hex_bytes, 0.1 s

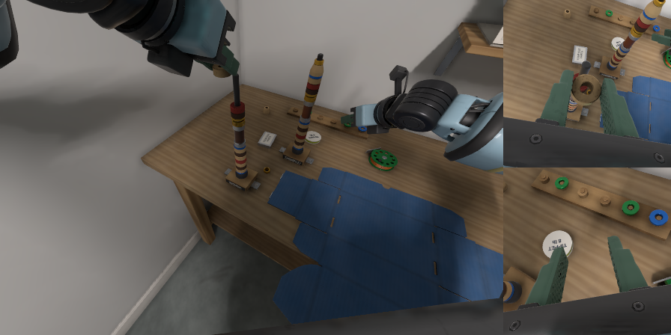R 295 329 475, -9 65 75, 99 -1 13, 43. L -47 118 318, 35 64 68, 89 0 -45, 29. Base. Head -6 49. Camera 1258, 0 75 66, 100 0 0

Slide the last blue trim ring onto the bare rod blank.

80C8E08A47AD7FF84A9B68078027FD800800800C53800800800800800
